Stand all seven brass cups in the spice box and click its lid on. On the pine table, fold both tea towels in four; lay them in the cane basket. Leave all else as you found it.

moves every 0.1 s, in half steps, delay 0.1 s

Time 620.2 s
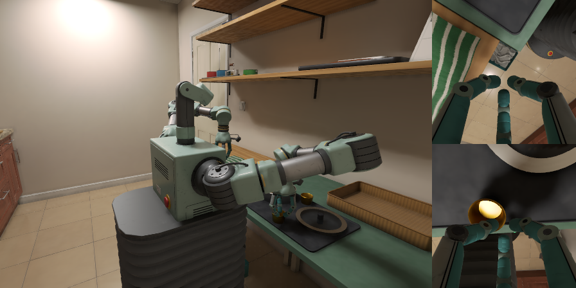C513 R563620455500600500492500400019t500482647i515509647m485509647e589540394 L507590547500600500501500400012t500514647i512493647m488493647e442525573

R498516499
hold
hold
hold
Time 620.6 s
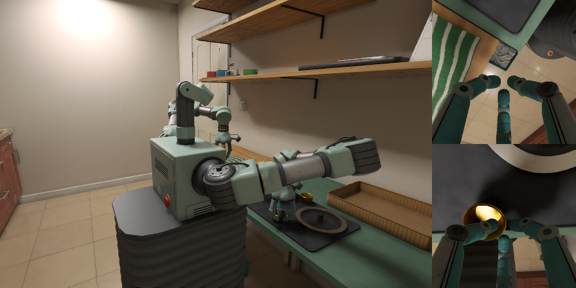C513 R562623456500600500492500400019t500482647i515509647m485509647e590541395 L507590547500600500501500400012t500514647i512493647m488493647e442525573

hold
hold
hold
R500498500
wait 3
Rt500504500i496498500m504498500
Rt500505500m504497500
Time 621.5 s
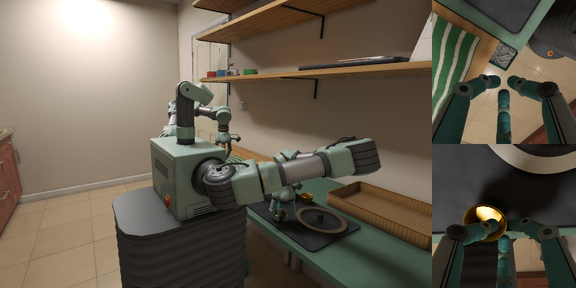C513 R563624456500600500492500400018t500483647i515508647m486509647e590541395 L507590547500600500501500400012t500514647i512493647m488493647e442525573

Rt500505500i495497500m505497500
Rt500505500i495497500m505497500
Rt500505500i495497500m505497500
Rt500505500i495497500m505497500
